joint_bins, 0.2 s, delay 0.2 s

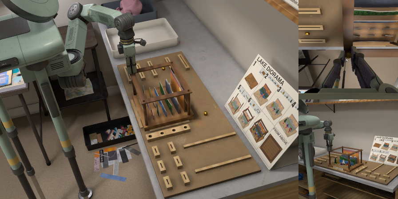R joints -70 111 57 134 53 97 -64, 502 -30 198, 0 0 -100, -15 -99 0, 16. Torso joints 617. Base. Camera 117 -1370 1126, 25 73 -63, 92 -39 -9

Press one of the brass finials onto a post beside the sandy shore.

128 128 128 128 128 128 128 59 128 128 128 128
